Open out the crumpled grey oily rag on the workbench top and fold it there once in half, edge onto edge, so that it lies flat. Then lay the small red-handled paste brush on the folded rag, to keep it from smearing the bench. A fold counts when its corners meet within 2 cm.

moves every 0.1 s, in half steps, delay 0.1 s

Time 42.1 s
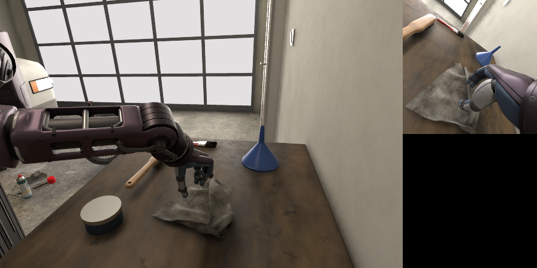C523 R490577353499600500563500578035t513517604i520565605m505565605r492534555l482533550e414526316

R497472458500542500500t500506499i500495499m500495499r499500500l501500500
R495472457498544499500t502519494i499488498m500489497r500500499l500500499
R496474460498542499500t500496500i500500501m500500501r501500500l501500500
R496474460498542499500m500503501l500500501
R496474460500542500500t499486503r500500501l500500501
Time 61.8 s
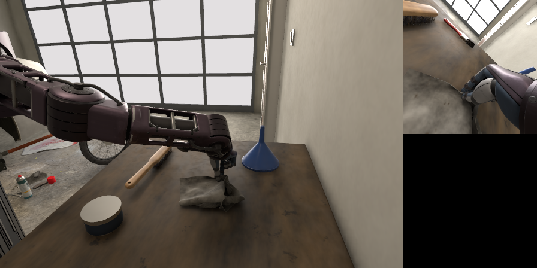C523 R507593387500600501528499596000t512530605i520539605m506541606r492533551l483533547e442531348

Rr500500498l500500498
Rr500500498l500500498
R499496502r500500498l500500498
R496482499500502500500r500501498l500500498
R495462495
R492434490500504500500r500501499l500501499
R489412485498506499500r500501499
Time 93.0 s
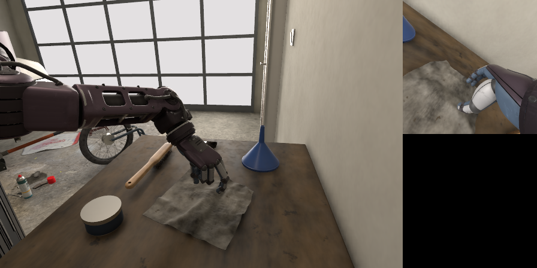C523 R498578357500600500590500456044t512512605i520568606m505568605r492534556l482533550e426517323

R479474468500460500500t501512498i500493499m500496499r500500499
R479474468500458500500t500501500i500498500m500498500r500501500
R479474468500458500500t501514498i500492499m500492499r500500499
R481474468500460500500t500495501i500501501m500500501r500500501
R481474470500462500500i500502500
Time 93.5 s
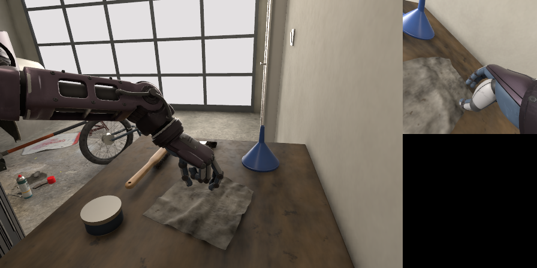C523 R493571349500600500600500492028t513521604i520562605m505562604r492534555l482533550e415507315

R484476473500464500500
R487480480500472500500
R491486487500480500500
R495494495
hold
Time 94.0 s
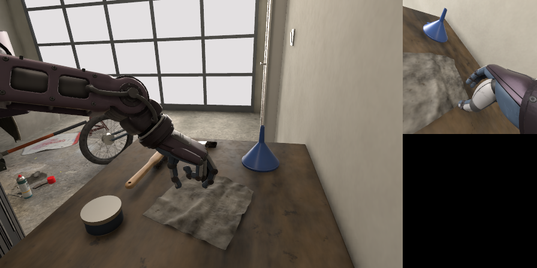C523 R491567344500600500599500512039t513514605i520565605m505565606r492534556l482533550e410502313

hold
hold
R511506515500496500500t500506500i500495500m500494500
R525516529500492500500
R549530550500486500500t500506500i500495500m500494500
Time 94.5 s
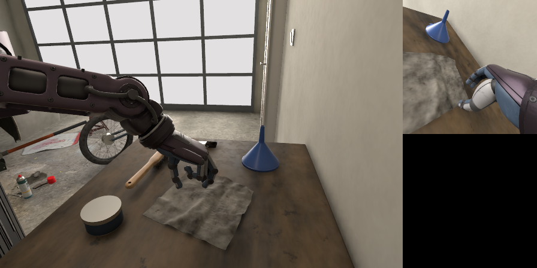C523 R493568346500600500599500515031t513517605i520562605m505561606r492534556l482533550e412504314

R566540565500480500500t500505500i500495500m500496500
R579546576501478498500t500505499i500498500m500497499r500500499
R583548579501476498500t501519494i499491498m500490496r500500498l501500499
R575552575499478498500t500506499i500497500m500496499r500500499l501500500
R564556564499480498500t501514496i499493498m500493498r500500498l500501499
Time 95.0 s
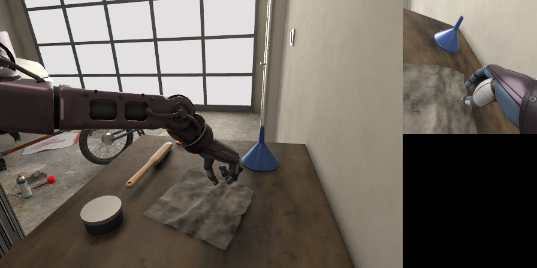C523 R510579362500600501595500532008t513532602i519554604m505552603r492534555l482533549e429520327

R541560542499488498500t499490503i501503501m500505502r500500501l500500501
R519562522501494498500e527534540
R504554507e511520521
R499540502
R498522501
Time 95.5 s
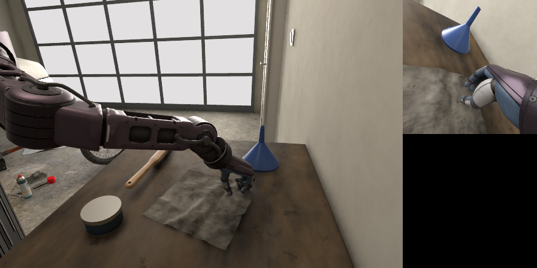C523 R516593368501600501593499537021t512523605i520556605m505556605r492534556l482533550e435528336

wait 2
Rt501499500
hold
Rt501505500i500495500m500495500
R498504501
R498506501i500495500m500495500
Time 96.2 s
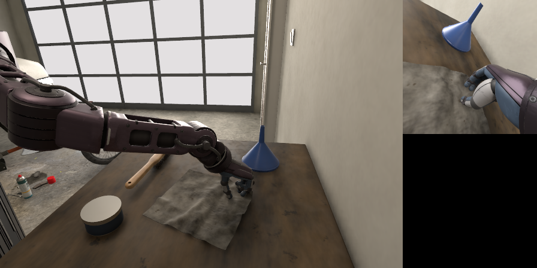C523 R516593368501600501593499537015t512525605i520553605m505553605r492534556l482533550e435528336

Rt500505500i500495500m500495500
Rt500505500i500495500m500495500
Rt500506500i500494500m500495500
Rt501506500i500494500m500495500
Rt501507500i500494500m500495500
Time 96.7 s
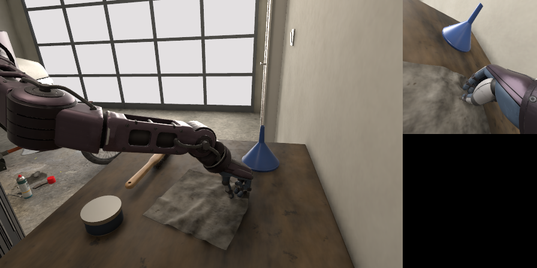C523 R516593368501600501593499537003t512530605i520546606m505546605r492534556l482533550e435529336

Rt501507499i500494499m500495500
Rt501508499i499494498m500495500
Rt500508499m500495500
Rt501506498m500498499
Rt501511496i499496499m499496497r500500498l500500498
